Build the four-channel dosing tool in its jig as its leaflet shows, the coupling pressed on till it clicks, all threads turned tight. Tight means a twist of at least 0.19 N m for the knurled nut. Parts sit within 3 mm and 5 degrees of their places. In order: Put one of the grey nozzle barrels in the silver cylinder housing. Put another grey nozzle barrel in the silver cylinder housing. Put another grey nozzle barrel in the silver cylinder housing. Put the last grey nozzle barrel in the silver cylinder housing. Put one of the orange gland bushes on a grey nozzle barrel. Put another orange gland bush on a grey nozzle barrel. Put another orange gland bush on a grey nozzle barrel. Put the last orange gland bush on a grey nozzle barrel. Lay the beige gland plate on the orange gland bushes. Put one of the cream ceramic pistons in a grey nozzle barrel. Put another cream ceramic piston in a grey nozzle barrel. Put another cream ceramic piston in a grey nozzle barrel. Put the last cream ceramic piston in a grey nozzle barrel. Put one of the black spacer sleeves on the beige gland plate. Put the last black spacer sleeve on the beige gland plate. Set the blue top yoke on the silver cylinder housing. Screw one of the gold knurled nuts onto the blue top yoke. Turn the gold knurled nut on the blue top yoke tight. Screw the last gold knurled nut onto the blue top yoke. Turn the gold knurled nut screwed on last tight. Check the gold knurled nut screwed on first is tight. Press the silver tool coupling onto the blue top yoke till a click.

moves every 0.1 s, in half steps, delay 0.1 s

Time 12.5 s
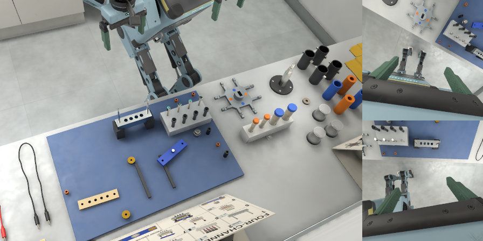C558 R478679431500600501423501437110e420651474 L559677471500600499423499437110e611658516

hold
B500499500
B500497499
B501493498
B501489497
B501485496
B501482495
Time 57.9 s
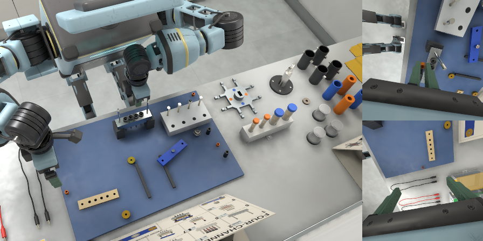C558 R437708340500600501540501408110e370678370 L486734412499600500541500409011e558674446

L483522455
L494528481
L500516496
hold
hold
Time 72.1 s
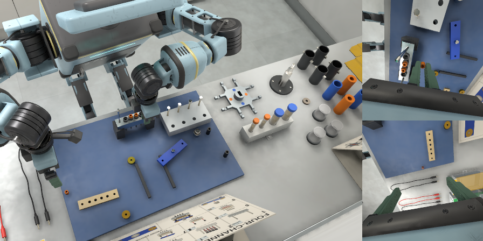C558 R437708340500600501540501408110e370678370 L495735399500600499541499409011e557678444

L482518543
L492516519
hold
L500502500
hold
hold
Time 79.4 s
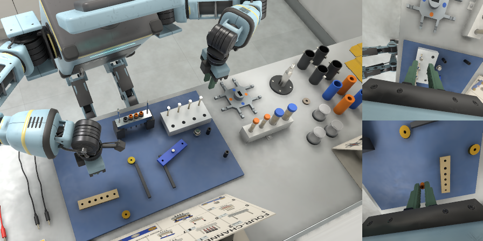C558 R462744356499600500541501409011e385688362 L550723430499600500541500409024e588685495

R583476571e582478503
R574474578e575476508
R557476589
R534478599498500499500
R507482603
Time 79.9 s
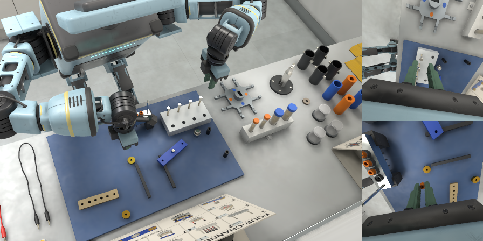C558 R482738376499600500541500409011e406682363 L550723430499600500541500409024e588686495

R482488603e512474511
R473500585e503478508
R477514556
R485520528
hold
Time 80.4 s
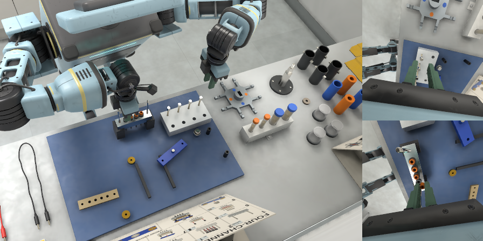C558 R480737400499600499541499409011e411677366 L549723430499600500541500409024e588686495

R499502502
hold
hold
R500506500
R501510503503500499500
R501512503
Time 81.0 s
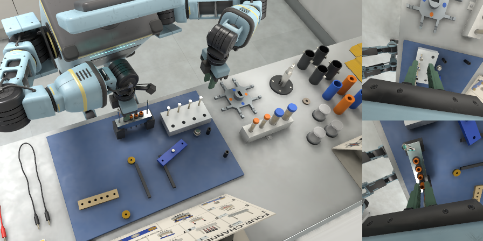C558 R479738401499600499541500409011e411678366 L550723430499600500541500409024e588686495

R500512500
R501510498
R501508498
R500504500
hold
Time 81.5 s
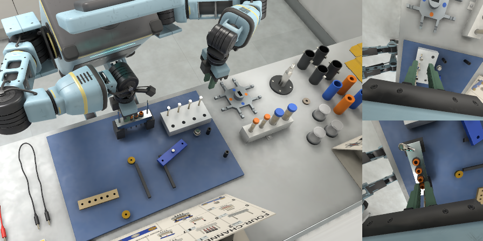C558 R479741401500600500541500409011e411679365 L550723430499600500541500409024e588686495

hold
R500504500500498500532
hold
hold
R500500500
hold
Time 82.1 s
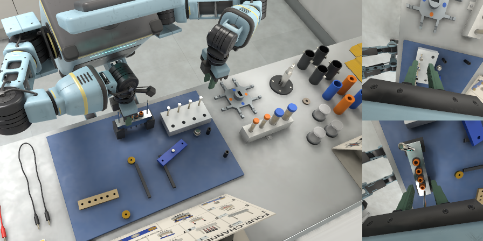C558 R479742401500600500542500409043e411680365 L550723430499600500541500409024e588686495

hold
R502488496
R506470492500502500500
R522462475
R544468451
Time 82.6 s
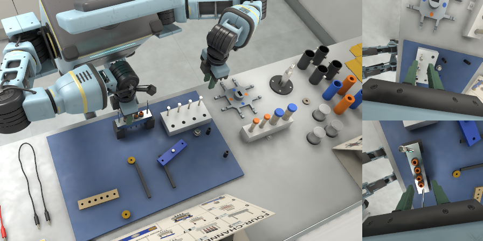C558 R480737400500600500541500409043e411679365 L550723430499600500541500409024e588686495

R556486428502502501500e525502504
R555508416
R536524410499502502500
R506532406497502501500
R479534403498504499500e467526485
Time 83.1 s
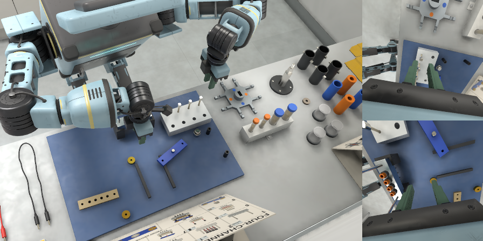C558 R492738379498600501540501408043e416681365 L550723430499600500541500409024e588686495

R459536406e449522485
R446534413e444520486
R439534418498502499500
R435530421
R433532422500502500500
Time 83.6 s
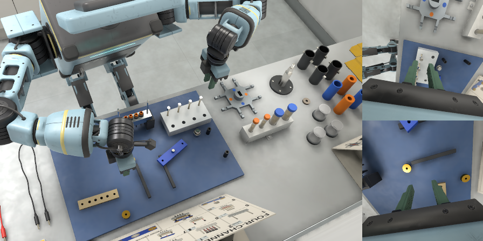C558 R479747355499600500538501407043e404688362 L550723430499600500541500409024e588686495

R434534424500504500500
R437536426e454520498
R450538440499502502500e468512501
R467536460
R482528482
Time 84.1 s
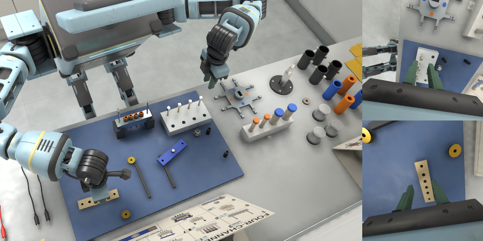C558 R463757337499600501536501407043e391694361 L549724430499600500541500409024e588685495

R495512493
hold
hold
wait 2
R500508500
R500516500498500499500
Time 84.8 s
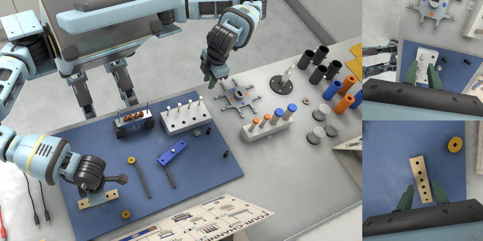C558 R462759336499600500536501407043e389696361 L550723430499600500541500409024e588686495

R500520500
R500516500
R502510501501502498500
hold
hold
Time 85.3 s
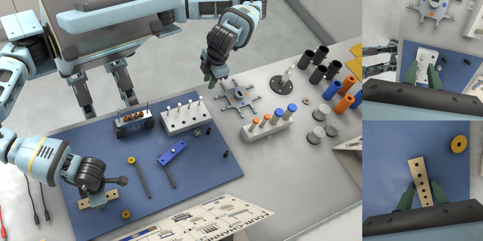C558 R462763336500600500535500406043e389698360 L550723430499600500541500409024e588686495

hold
R500500500500500500476
hold
hold
hold
R501490503
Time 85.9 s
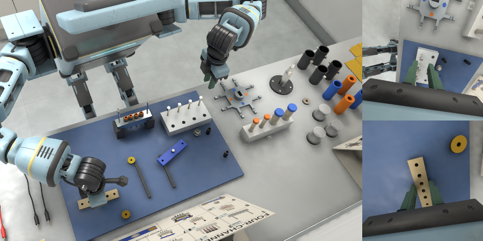C558 R462763336500600500535500406029e389698360 L550723430499600500541500409024e588686495

R503472511
R509452530500498500500
R519440555
R525436572500498500500e511460506
R530438581500498500500
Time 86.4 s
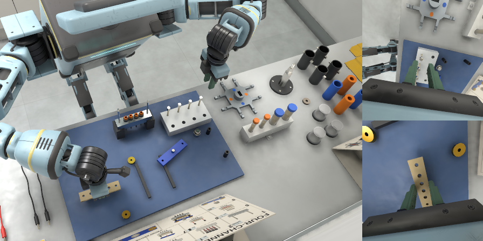C558 R464754342500600500536500407029e389694361 L549723430499600500541500409024e588686495

R528442585
R529446587502496501500
R529446586
R531446587500498500500
R529446586500498500500e536458512
